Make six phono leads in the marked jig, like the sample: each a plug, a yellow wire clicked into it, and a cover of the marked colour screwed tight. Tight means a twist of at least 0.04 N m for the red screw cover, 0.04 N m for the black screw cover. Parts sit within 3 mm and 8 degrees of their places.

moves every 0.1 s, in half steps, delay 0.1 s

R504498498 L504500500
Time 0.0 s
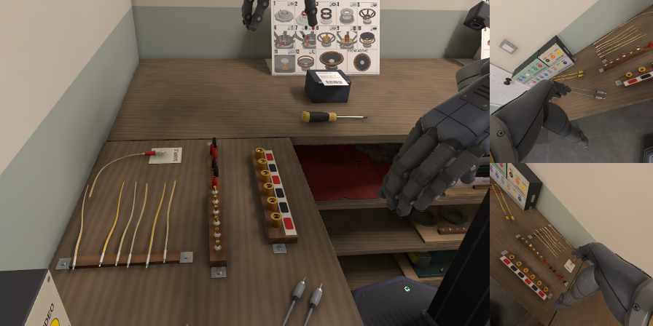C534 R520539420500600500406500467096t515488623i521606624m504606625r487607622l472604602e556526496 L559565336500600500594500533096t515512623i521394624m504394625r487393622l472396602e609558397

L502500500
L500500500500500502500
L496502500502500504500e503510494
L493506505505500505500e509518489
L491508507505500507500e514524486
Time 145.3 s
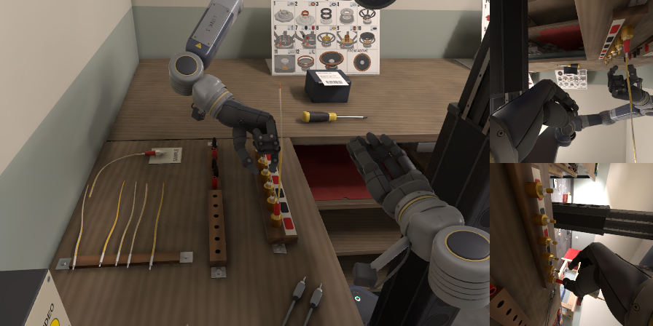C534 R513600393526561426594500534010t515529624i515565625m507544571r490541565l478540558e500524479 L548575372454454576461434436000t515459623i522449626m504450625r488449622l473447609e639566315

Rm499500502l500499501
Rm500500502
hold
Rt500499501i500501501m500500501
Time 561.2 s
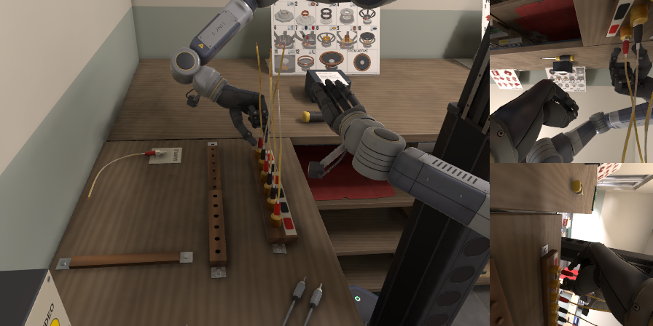C534 R513607433546561436581501558009t515530624i515563626m507544569r490540563l479540556e514533499 L542575430454454576461434436000t515459623i522449626m504450625r488449622l473447609e612589321

R494500487500394500500m499499504r500500502l500500502e425488366
R498500486502402502500m499500502e444486374
R501500490502438502500m500501502
Rm500501501l501499501
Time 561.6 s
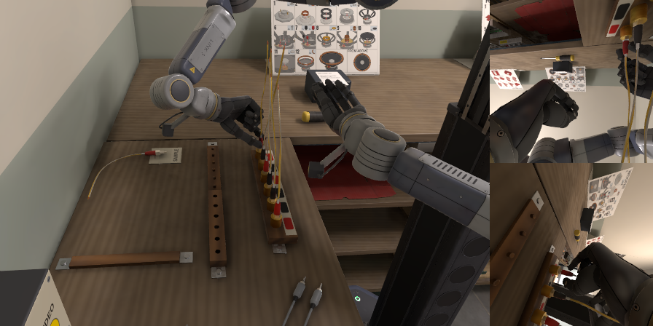C534 R513607432577561483521500598008t515530624i515563626m506543573r491540565l478540558e498531471 L542575429454454576461434436000t515459623i522449626m504450625r488449622l473447609e612589321

hold
R500500504
hold
hold
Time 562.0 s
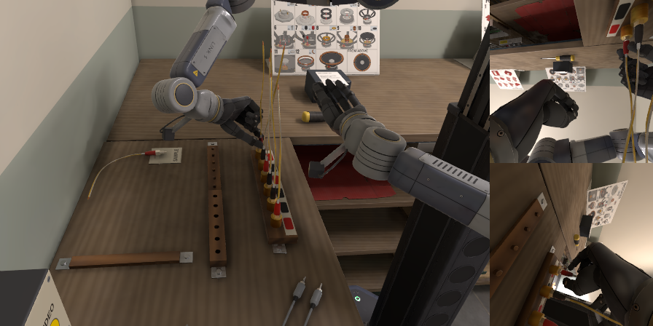C534 R513607432578562486518500598008t515530624i515563626m506544574r491540566l479539559e497531468 L542575430454454576461434436000t515459623i522449626m504450625r488449622l473447609e612589321

Rt500505500i501494500
hold
Rt500505500i501494500
Rt500505500i500494500
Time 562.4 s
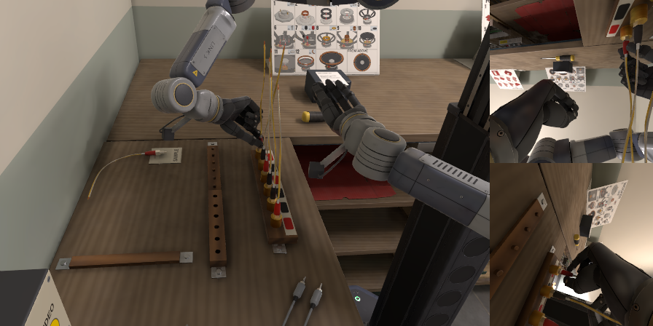C534 R513607432578562486518500598002t515534625i516559626m506544574r491540566l479539559e497531468 L542575429454454576461434436000t515459623i522449626m504450625r488449622l473447609e612589321

Rt500503499i500496499
Rt501507498i501492497m500500498r499501498l500501498
Rt502509497i502491496m500500497r500500497l500500497
Rt501510497i502490497m500500497r500500497
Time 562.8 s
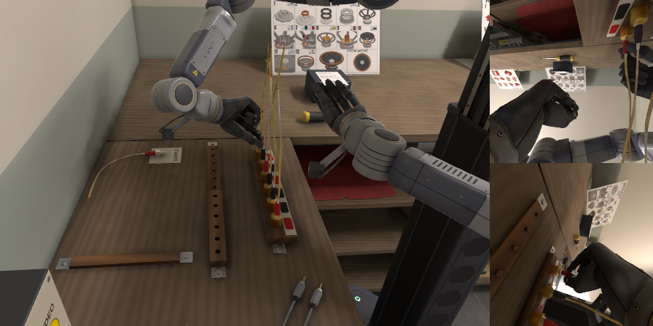C534 R513607432578562486518500598000t515535625i516557626m506544573r490540564l479539558e497531468 L542575429454454576461434436000t515459623i522449626m504450625r488449622l473447609e612589321

Rt501510497m500500497r500500497l501500498
R502500500m500500497r500500497l501501498
R502502502500524500500m500500497r500500497l501501498
R505502509500566500500m500500497r500500497l500500498
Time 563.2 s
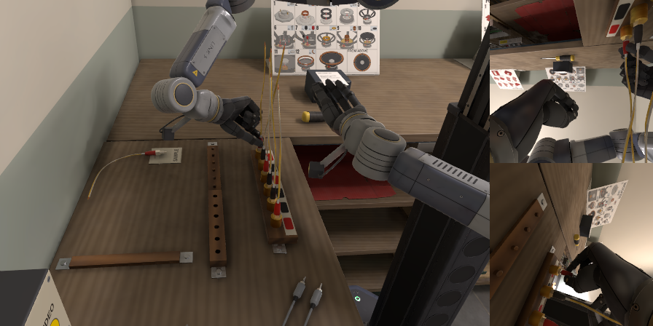C534 R513607432577562484520500598000t515536624i516557626m506544569r490540561l479540555e497531468 L542575429454454576461434436000t515459623i522449626m504450625r488449622l473447609e612589321

R510502513498594500500
R512502513498604500500i501489496m500500497r500501498l500500498
R513502510500608500500
R515500506500608500500m500500497r499501498l500501498e614502625
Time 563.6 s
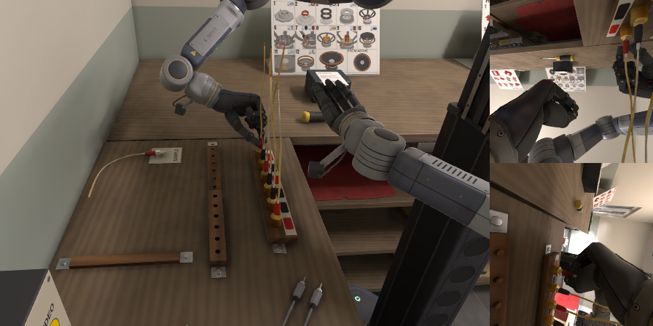C534 R514607433549562438578500562000t514536624i516557626m506544566r491540558l479540553e507533490 L542575430454454576461434436000t515459623i522449626m504450625r488449622l473447609e612589321

R517500504500606500500
R516502500500606500500
R516500498500606500500t503509497m500501499r500502499l500501499
R516500496500606500500
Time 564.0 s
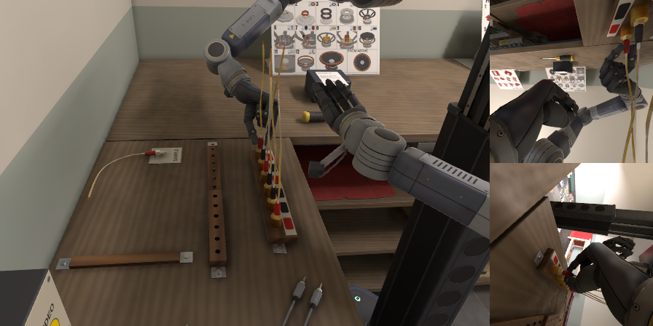C534 R514608433489562422599500487000t514536624i516557626m506544563r490541556l478541551e535534515 L542575430454454576461434436000t515459623i522449626m504450625r488449622l473447609e612589321

R515502492500608500500
R513502488500608500500
R507500491498582500500
R503498496498540500500
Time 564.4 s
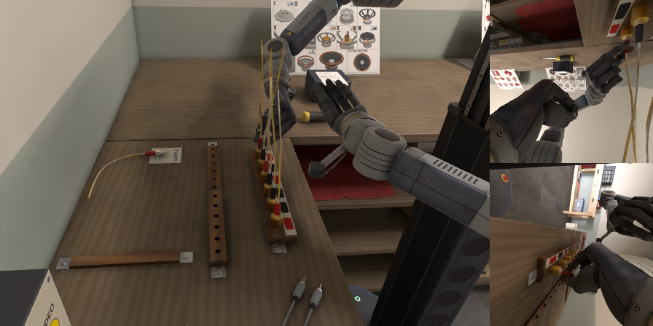C534 R515607432437561452561500421001t514535624i516557626m506545563r490542556l478542550e572534523 L542575430454454576461434436000t515459623i522449626m504450625r488449622l473447609e612589321

R500500498
hold
hold
Rt502507498i501492497
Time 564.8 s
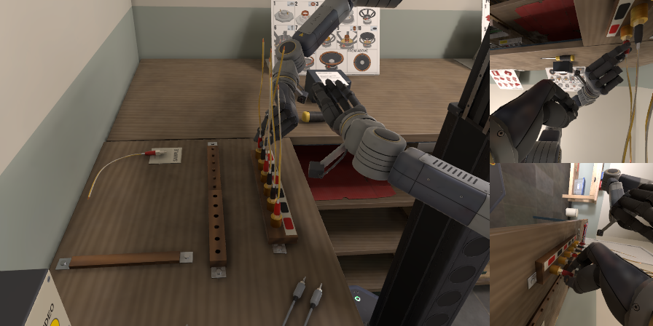C534 R515607432433561458553499415001t515535624i516557626m506545563r490542556l478542550e580535522 L542575430454454576461434436000t515459623i522449626m504450625r488449622l473447609e612589321

R500498500502492500500t501503499i501497499
R497498504502456500500t500499500i500501500
R493498507500416500500t500498500i500502500
R487500508500398500500t499497500i499503500
